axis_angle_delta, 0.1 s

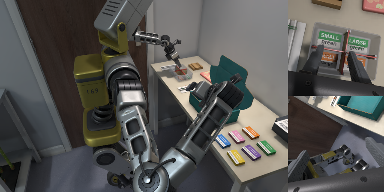R 317 -233 286, 14 78 -61, 69 -52 -51, 110. L 504 433 82, 49 2 -87, 4 -100 0, 47. Base. Camera -12 -759 720, 17 80 -58, 97 -24 -4

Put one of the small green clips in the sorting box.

right position: 0.0 0.0 0.0
left position: 0.8 4.8 0.0; rotation: 0.06 -0.96 -0.29 3.4
base: 0.0 0.0 0.0
